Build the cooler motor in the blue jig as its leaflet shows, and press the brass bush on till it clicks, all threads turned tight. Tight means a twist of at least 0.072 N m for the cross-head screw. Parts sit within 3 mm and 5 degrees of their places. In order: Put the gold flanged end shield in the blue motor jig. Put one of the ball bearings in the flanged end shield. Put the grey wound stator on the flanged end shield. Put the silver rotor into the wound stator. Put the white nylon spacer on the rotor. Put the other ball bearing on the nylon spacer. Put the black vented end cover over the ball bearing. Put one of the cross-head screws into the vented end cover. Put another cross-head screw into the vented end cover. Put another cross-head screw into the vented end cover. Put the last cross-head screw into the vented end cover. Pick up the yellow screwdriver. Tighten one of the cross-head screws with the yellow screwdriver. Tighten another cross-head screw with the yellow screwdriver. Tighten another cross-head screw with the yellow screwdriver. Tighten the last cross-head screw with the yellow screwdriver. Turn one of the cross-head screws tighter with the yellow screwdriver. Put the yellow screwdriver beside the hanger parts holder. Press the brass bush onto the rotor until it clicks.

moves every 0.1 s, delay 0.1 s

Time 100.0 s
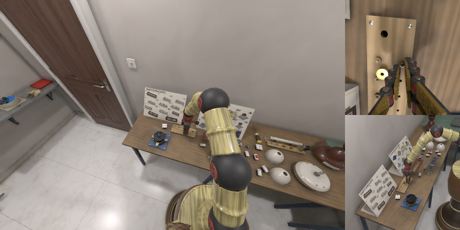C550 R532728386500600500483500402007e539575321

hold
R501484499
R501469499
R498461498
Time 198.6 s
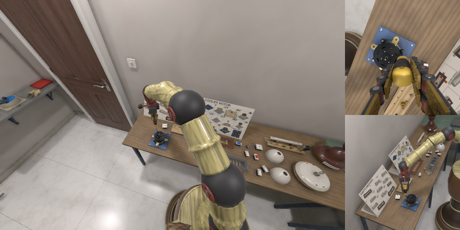C550 R467681385500600499490501599031e512563303

R502501499501558499500
R502500499501554499500
R502498499501531499500
R501496498500502500500
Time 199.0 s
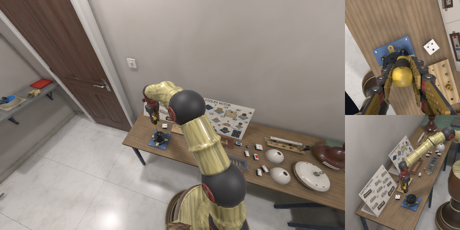C550 R467681385500600499568501573031e512563303

R501495498500473500500
R501496498500453500500
R501498498500445500500
R501498498500444501500
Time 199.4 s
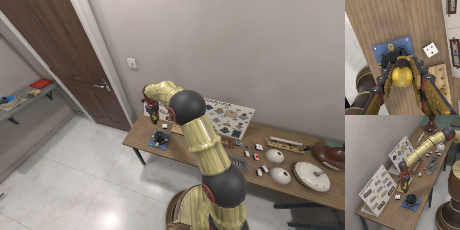C550 R467681385500600499542500591031e512562302

R501498498500443501500
R502498498500443500500
R502498498500443500500
R502498498499443500500
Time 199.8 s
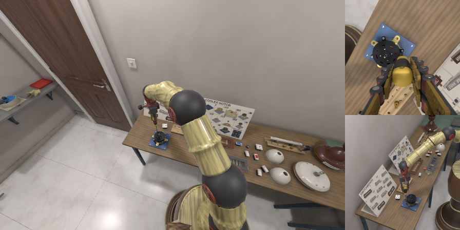C550 R467681385500600500458500591031e512562302

R502498498499444500500
R502498499500444500500
R502498499500443500500
R502498498500443499500
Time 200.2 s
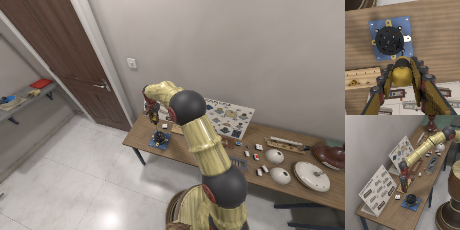C550 R467681384500600499404500528031e513562302

R501498499500443499500
R502498499500443500500
R502498499500443500500
R502498499500443500500
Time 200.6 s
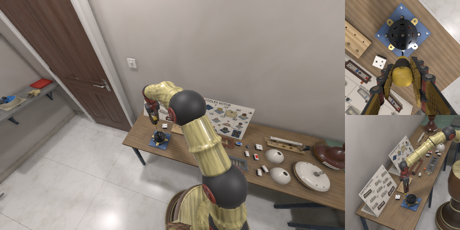C550 R468681385501600500417501444031e513562302

R501498500500443500500
R501498500500443500500
R501498500500443500500
R501498499500443500500
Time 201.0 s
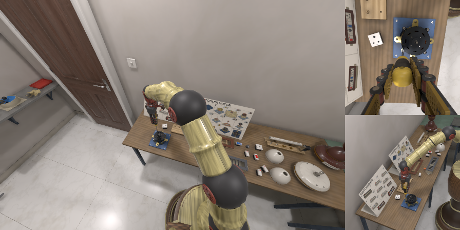C550 R468681385501600500489500401031e513562302

R501498499500444500500
R501498499501447500500
R501500499501467500500
R501502499500489500500
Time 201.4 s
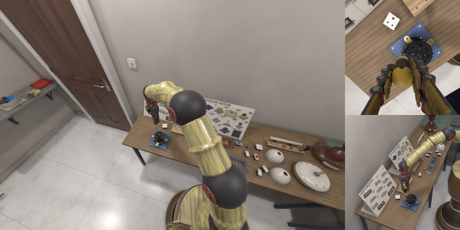C550 R468681385500600500567500425031e513562302

hold
hold
R501501499
R501501499501500500500
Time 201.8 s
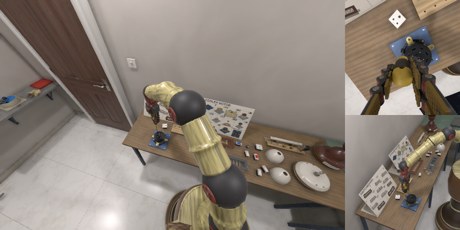C550 R467681385500600500574500432031e512563302

hold
R501501499501504500500
R501501499501525500500
R502501498501547500500
R502501498501557499500
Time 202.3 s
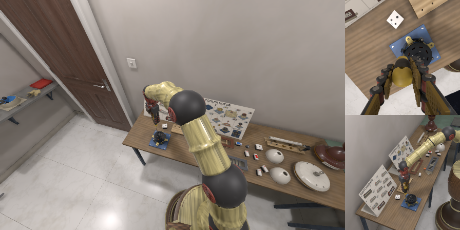C550 R467681385500600500569500428031e512563303

R502501498501558499500
R501501499501559499500
R501501499502559499500
R502501498502559499500
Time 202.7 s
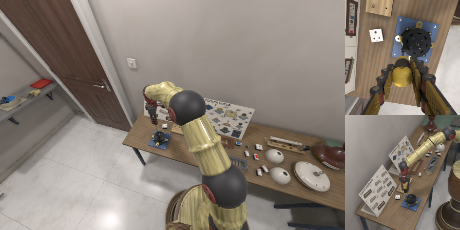C550 R467681385501600500482500402031e512563303

R502501498502559500500
R502501499502559499500
R501501499501559499500
R501501499501558499500
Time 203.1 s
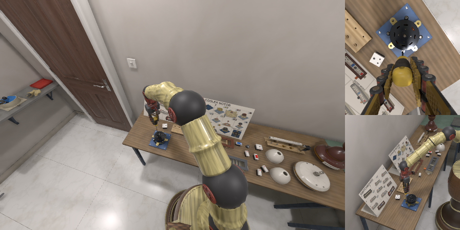C550 R467681385500600500413500451030e512563303

R501501499502558499500
R501501499502559499500
R502501499502559499500
R502501499501559499500
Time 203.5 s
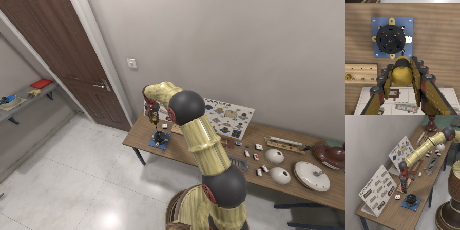C550 R467681385500600499407501536031e512563303

R502501499501559499500
R501501499501559499500
R501501499501559499500
R501501499501559499500
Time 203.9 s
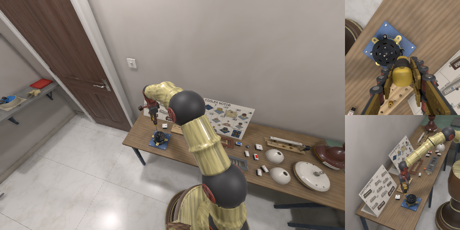C550 R467681385500600499468501595031e512563303

R502501499501559499500
R502501499501559499500
R502500499501554499500
R502498498501530499500
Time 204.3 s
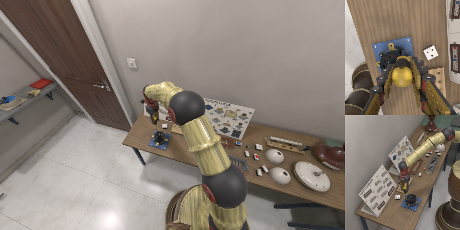C550 R467681385500600499553501585031e512563303

R502496498501502500500
R501495498501474500500
R501496498500453500500
R501497498500445500500
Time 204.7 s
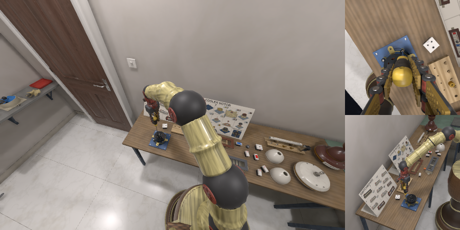C550 R467681385500600500560500580030e513563302

R501498498499443500500
R501498498499443500500
R501498498499444500500
R502498498500444500500
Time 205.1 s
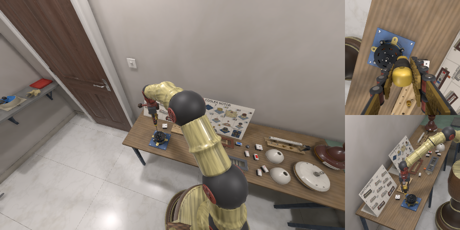C550 R467681385501600499479501598031e512563302

R502498498500443500500
R502498498500443500500
R502498499499443500500
R502498499499443500500
